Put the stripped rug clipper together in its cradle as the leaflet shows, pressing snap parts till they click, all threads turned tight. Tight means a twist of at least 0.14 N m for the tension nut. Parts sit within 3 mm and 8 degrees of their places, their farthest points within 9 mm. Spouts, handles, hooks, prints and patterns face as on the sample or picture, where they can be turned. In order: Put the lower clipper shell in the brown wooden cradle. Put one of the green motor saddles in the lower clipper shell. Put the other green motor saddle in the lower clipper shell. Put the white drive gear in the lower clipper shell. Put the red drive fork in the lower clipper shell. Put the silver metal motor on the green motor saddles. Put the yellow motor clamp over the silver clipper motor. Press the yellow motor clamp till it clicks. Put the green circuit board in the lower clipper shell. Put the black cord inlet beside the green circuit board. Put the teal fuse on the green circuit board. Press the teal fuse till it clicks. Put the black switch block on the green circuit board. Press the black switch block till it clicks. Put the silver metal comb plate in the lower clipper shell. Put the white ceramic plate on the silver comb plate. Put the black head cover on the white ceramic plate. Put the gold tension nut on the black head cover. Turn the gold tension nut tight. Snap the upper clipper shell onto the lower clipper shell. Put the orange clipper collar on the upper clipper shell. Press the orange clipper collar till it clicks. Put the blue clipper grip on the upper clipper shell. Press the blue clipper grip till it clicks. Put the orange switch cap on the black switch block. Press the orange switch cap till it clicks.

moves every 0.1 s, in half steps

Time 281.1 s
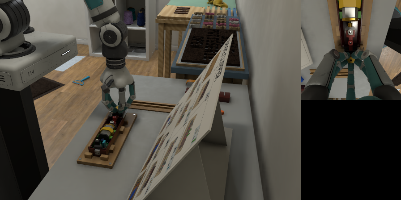C530 R475628460500600500471500596016t500484646i515495646m510513646r491513646l485495646e426477469

R498498500500602500500
R498498500500602500500i487504493l514503492
R498500500500604500500
R498500500500606500500
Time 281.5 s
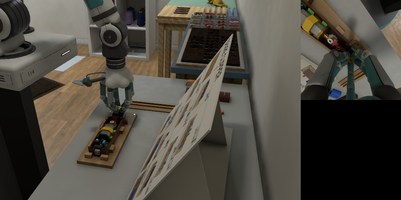C530 R475628460500600500545500589016t500484646i515495646m510513646r490512646l486495646e426477469

R498500500500608500500
R498500500500608500500
R498498500500606500500
R498498500500606500500
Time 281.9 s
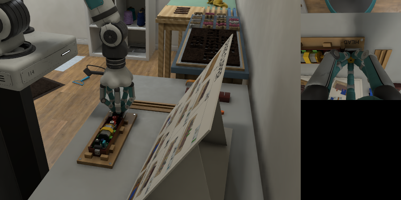C530 R475628460500600500595500530016t500484646i515495646m509513646r490512646l485495646e426477469

R498500500500608500500
R498500500500608500500
R498498500500608500500
R498498498500608500500
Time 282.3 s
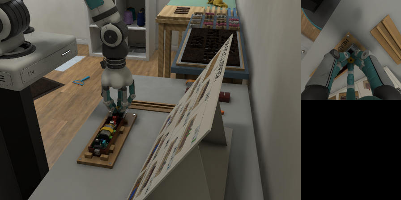C530 R475628460499600500588501452016t500484646i515495646m509513646r490512646l485495646e426477469

R498500498500608498500
R498498500500606498500
R498498500500606500500
R498500500500608500500
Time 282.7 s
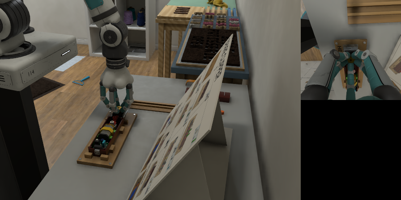C530 R475628460500600500527500404016t500484646i515495646m509513646r490513646l485495646e426477469

R498498500500608500500
R498498498500608500500
R498500498500608500500
R498498500500606500500
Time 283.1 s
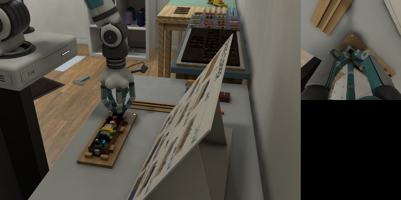C530 R475628460500600500449500414016t500484646i515495646m509513646r490513646l485495646e426477469

R498498500500606500500i487503493r510490492l514505492
R496498500500608500500
R496498498500608500500
R498498498500606500500
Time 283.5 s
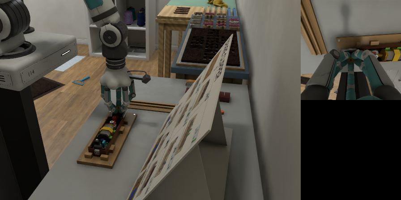C530 R475628460500600501403500476016t500484646i515495646m510513646r491513646l485496646e426477469

R498498500498576500500
R498498500498532500500
Rt500507496i490503495m491492493r506491494l511502494
Rt500506497i492503496m492493495r505492496l510501495
